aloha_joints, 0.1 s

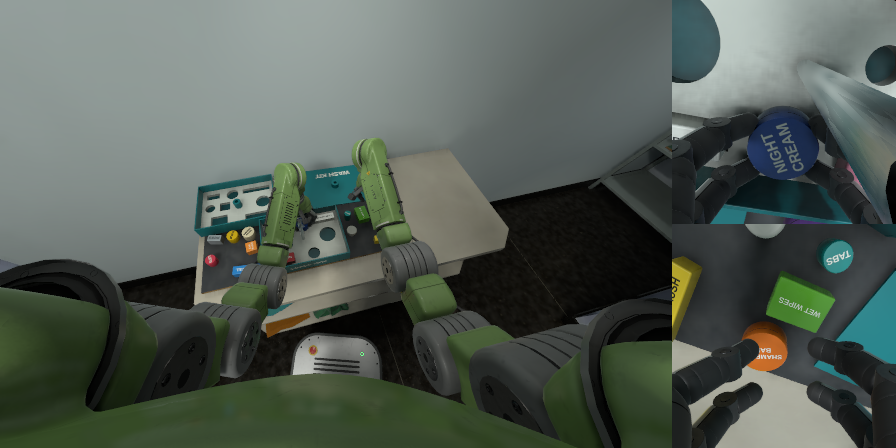R joints -16 17 43 46 126 123 106, 618 -88 126, 15 -15 -98, 70 71 0, 34, tips 18 -25 147, 18 25 147, -18 25 146, -18 -25 147. L joints -4 14 19 74 130 135 71, 548 169 53, 0 0 -100, -47 88 0, 34, tips 19 24 147, 18 -26 147, -18 -25 147, -18 24 146. Torso joints 753. Base. Camera 103 5 785, 52 4 -85, 7 -100 0
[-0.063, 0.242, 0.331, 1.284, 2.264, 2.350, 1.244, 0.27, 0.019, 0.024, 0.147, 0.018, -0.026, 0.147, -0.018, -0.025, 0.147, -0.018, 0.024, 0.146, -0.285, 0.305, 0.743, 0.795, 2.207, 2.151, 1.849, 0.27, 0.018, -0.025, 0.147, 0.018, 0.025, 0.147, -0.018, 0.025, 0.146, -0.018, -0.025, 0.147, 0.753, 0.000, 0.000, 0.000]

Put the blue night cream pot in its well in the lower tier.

[-0.064, 0.242, 0.332, 1.285, 2.264, 2.352, 1.243, 0.15, 0.018, 0.012, 0.143, 0.020, -0.009, 0.142, -0.016, -0.009, 0.142, -0.016, 0.009, 0.142, -0.286, 0.306, 0.742, 0.795, 2.207, 2.151, 1.850, 0.26, 0.018, -0.025, 0.147, 0.018, 0.025, 0.147, -0.018, 0.026, 0.146, -0.018, -0.024, 0.147, 0.753, 0.000, 0.000, 0.000]
